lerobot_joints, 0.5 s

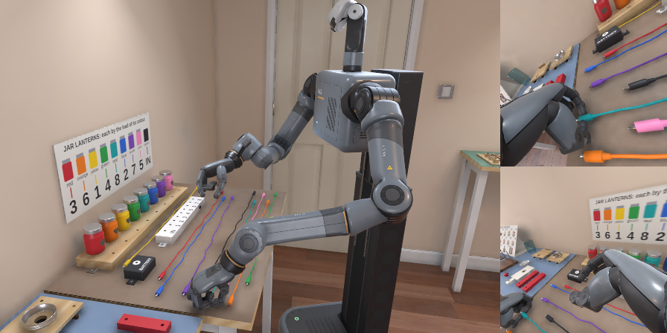R joints 25 17 -56 106 -8 -57 101, 541 130 196, 19 69 -70, 98 -20 7, 13, tips 24 26 124, 25 67 124, 6 44 75, -13 40 67. L joints 5 46 -23 88 30 -42 25, 568 395 -2, 1 0 -100, -100 -1 -1, 0, tips 17 -34 107, 25 -57 108, 6 -44 70, -13 -40 61. Torso joints 732. Base. Camera 597 1139 617, -17 -93 -31, -98 17 1
{"right_j1.pos": 25.1, "right_j2.pos": 17.2, "right_j3.pos": -56.0, "right_j4.pos": 105.8, "right_j5.pos": -7.5, "right_j6.pos": -56.9, "right_j7.pos": 101.2, "right_grip.pos": 14, "right_thumb_x.pos": 24.0, "right_thumb_y.pos": 25.6, "right_thumb_z.pos": 124.2, "right_index_x.pos": 25.3, "right_index_y.pos": 66.5, "right_index_z.pos": 124.4, "right_middle_x.pos": 5.6, "right_middle_y.pos": 44.0, "right_middle_z.pos": 74.7, "right_ring_x.pos": -13.1, "right_ring_y.pos": 40.3, "right_ring_z.pos": 66.5, "left_j1.pos": 4.9, "left_j2.pos": 46.3, "left_j3.pos": -22.5, "left_j4.pos": 88.3, "left_j5.pos": 30.4, "left_j6.pos": -42.0, "left_j7.pos": 24.8, "left_grip.pos": 0, "left_thumb_x.pos": 17.3, "left_thumb_y.pos": -34.0, "left_thumb_z.pos": 106.6, "left_index_x.pos": 24.8, "left_index_y.pos": -56.6, "left_index_z.pos": 108.1, "left_middle_x.pos": 5.6, "left_middle_y.pos": -44.0, "left_middle_z.pos": 69.7, "left_ring_x.pos": -13.2, "left_ring_y.pos": -40.3, "left_ring_z.pos": 61.5, "t1.pos": 732.4, "forward.pos": 0.0, "left.pos": 0.0, "turn_left.pos": 0.0}

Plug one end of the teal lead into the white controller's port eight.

{"right_j1.pos": 25.1, "right_j2.pos": 17.2, "right_j3.pos": -56.0, "right_j4.pos": 106.0, "right_j5.pos": -7.6, "right_j6.pos": -56.9, "right_j7.pos": 101.2, "right_grip.pos": 13, "right_thumb_x.pos": 24.4, "right_thumb_y.pos": 26.1, "right_thumb_z.pos": 124.1, "right_index_x.pos": 25.7, "right_index_y.pos": 66.3, "right_index_z.pos": 124.4, "right_middle_x.pos": 5.6, "right_middle_y.pos": 43.9, "right_middle_z.pos": 74.6, "right_ring_x.pos": -13.1, "right_ring_y.pos": 40.3, "right_ring_z.pos": 66.4, "left_j1.pos": 4.2, "left_j2.pos": 47.9, "left_j3.pos": -21.3, "left_j4.pos": 92.3, "left_j5.pos": 30.9, "left_j6.pos": -44.8, "left_j7.pos": 25.8, "left_grip.pos": 0, "left_thumb_x.pos": 18.3, "left_thumb_y.pos": -41.0, "left_thumb_z.pos": 104.6, "left_index_x.pos": 24.8, "left_index_y.pos": -50.6, "left_index_z.pos": 105.1, "left_middle_x.pos": 5.6, "left_middle_y.pos": -44.1, "left_middle_z.pos": 64.6, "left_ring_x.pos": -13.3, "left_ring_y.pos": -41.3, "left_ring_z.pos": 58.0, "t1.pos": 732.4, "forward.pos": 0.1, "left.pos": 0.0, "turn_left.pos": 0.0}
